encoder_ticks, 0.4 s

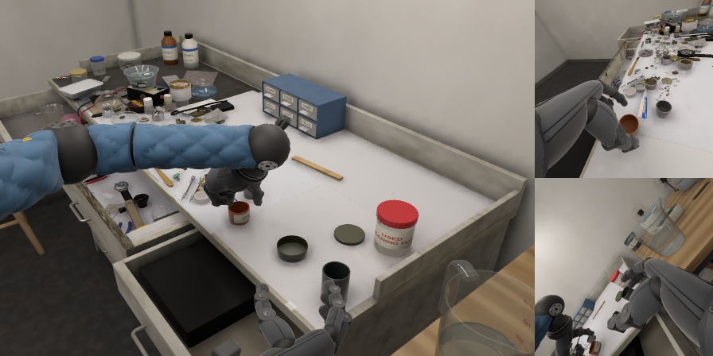R joints 41 8 -73 112 -40 -67 161, 501 118 116, 54 84 0, 84 -53 -13, 72, tips 17 2 124, 28 91 125, 6 90 124, -17 91 121. L joints 85 43 -79 80 47 -113 162, 615 432 58, 37 20 -91, 57 -82 5, 42, tips 17 -7 124, 27 -86 125, 6 -44 75, -13 -40 67. Torso joints 280. Camera 207 -216 567, 51 68 -52, 80 -60 -1
2509,2144,1216,3327,1588,1288,3885,72,17,2,124,28,91,125,6,90,124,-17,91,121,3010,2541,1144,2955,2577,758,3896,42,17,-7,124,27,-86,125,6,-44,75,-13,-40,67,280

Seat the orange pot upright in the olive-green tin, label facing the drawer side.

2509,2144,1216,3327,1588,1288,3885,72,17,2,124,28,91,125,6,90,124,-16,91,121,2988,2535,1143,2943,2567,778,3903,42,17,-7,123,27,-86,125,6,-44,75,-13,-40,67,280
